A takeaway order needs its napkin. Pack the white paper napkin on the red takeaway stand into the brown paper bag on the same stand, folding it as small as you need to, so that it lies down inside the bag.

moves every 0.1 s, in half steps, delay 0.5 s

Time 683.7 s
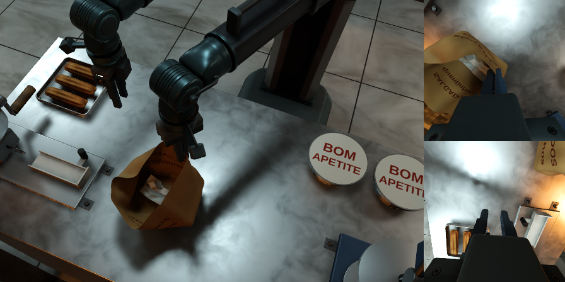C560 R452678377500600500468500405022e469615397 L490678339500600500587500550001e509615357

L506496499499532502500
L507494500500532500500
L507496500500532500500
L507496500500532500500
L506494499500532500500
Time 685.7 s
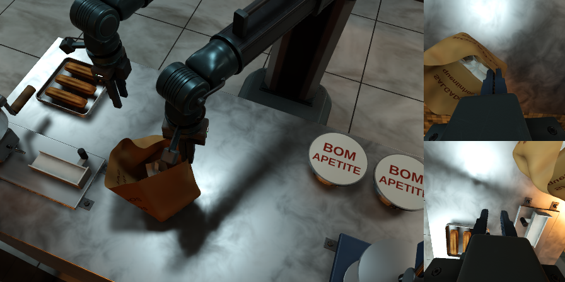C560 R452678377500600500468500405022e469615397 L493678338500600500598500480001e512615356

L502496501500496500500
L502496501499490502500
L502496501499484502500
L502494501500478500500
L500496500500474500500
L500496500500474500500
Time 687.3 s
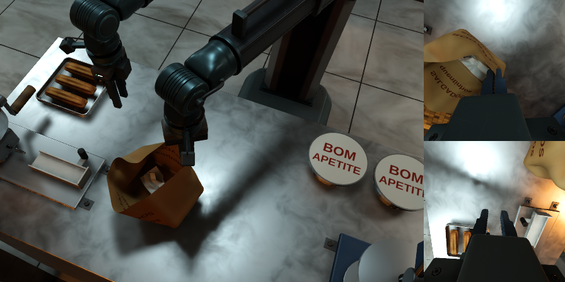C560 R452678377500600500468500405022e469615397 L493678337500600500598500521001e511615356

hold
R503498502 L503498502
R503508502e500512500 L503508502e501512498
R502526501e500530500 L502524501e499530497
R502540501e498542499 L502540501e499542497
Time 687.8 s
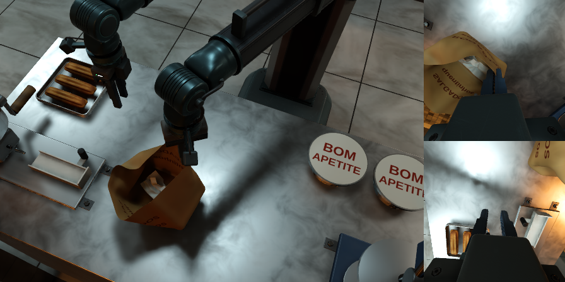C560 R452678377500600500468500405022e469615397 L493678337500600500597500526001e511615356

R502548501e498546499 L502548501e499546497
R502542501e500546500 L502542501e501546498
R502530501e498536499 L502530501e499536497
R503512502e500518500 L502512501e499518497
hold
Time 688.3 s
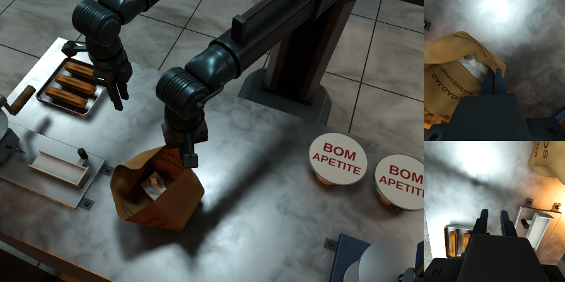C560 R452682377500600500468500405022e469618397 L493682337500600500597500526001e511618356

hold
hold
hold
hold
R502496501
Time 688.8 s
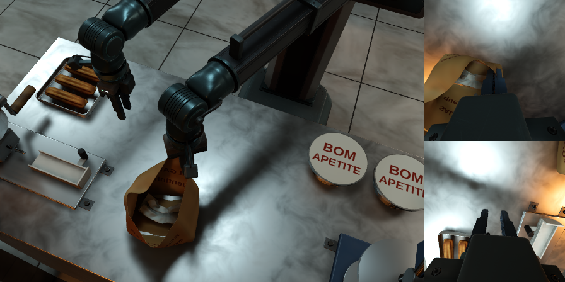C560 R452691377500600500468500405022e469628397 L493691337500600500597500526001e511628356

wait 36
R503496495486500495500
R507492490475500490500
R507488490470500487500
R506484487469500486500
R507480486469500486500
R508476488469500486500
R508472488469500488500
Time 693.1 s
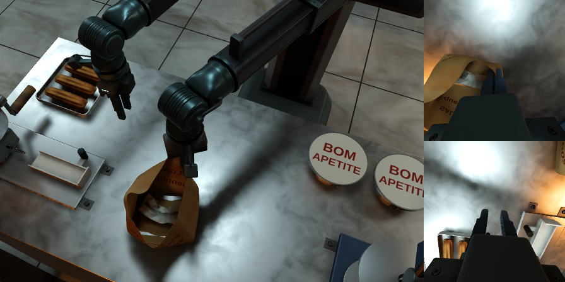C560 R453690376501600496468497405022e468627398 L493690337500600500597500526001e511627356

R507468490469502488500
R508462488469502486500
R506458487469500486500
R507456486469500486500
R509456487472500488500
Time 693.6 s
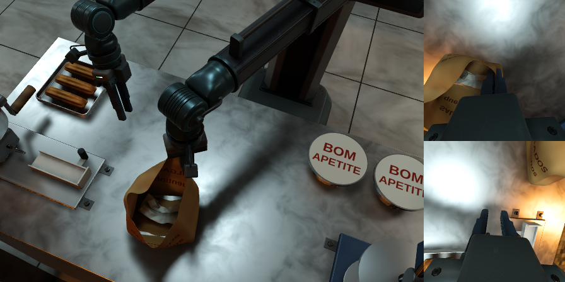C560 R454687373513594469466475409022e463627410 L493690337500600500597500526001e511627356

R513468482481500492500
R517482473491500496500
R525490454 L503496499499500504500
R532492439496500499500 L503496499499500512500
R537490428496500499500 L504494501500500517500
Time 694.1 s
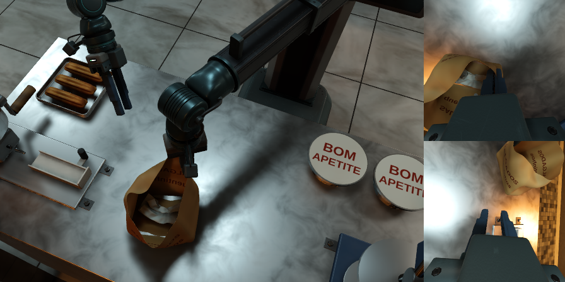C560 R455678369523580445462455419022e460627421 L492690337500600500597500526001e511627356

R540490425496500499500 L503492502500500522500
R540488421496500499500 L503490502497500525500
R540488421495500497500 L503486502498500528500
R542488422 L502484501498500528500
R541488424496500499500 L502480501499500526500
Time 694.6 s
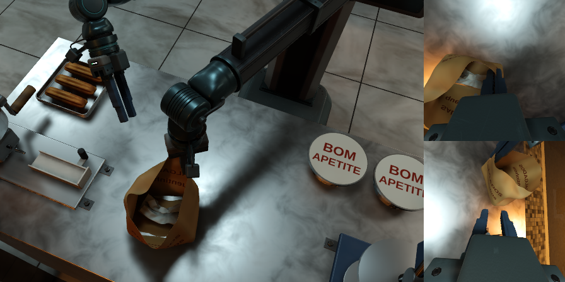C560 R460674359527573437460449424022e462627416 L492690337497600499597503526001e513627356

R538488427496500499500 L501478503499500526500
R534488433496500499500 L502478501499500523500
R526490448 L502480501499500519500
R518492466498500499500 L502484501500500514500
R511492484 L502488501
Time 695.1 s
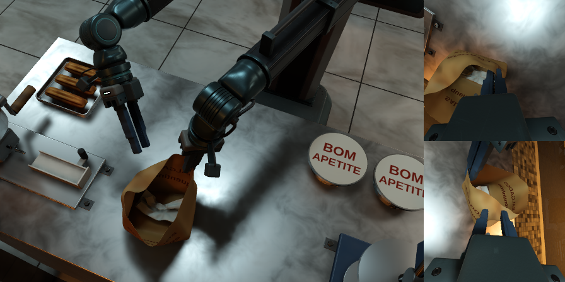C560 R470672338528570435459448426022e468627399 L493688337475597498593525525001e526627357

R505494496
hold
hold
hold
hold
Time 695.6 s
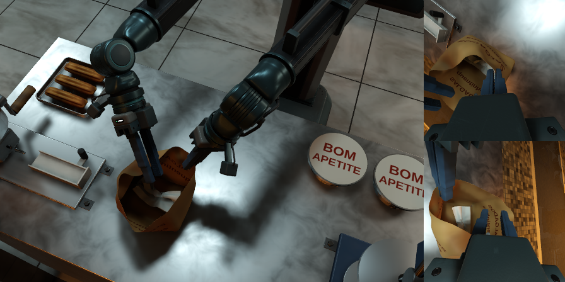C560 R477671323529568433458446427022e474627386 L493684337457590498587542525001e536627358

R501494503
hold
hold
hold
hold
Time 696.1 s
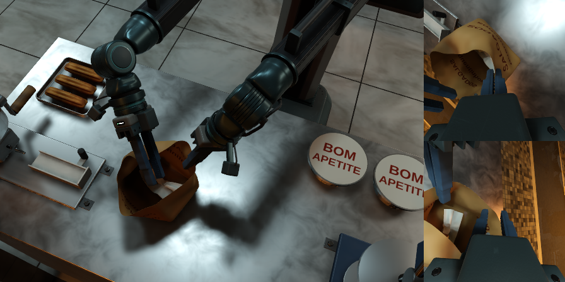C560 R478671322529568433458446427022e474627385 L493684337456590498587543525001e537627358

hold
hold
hold
hold
hold
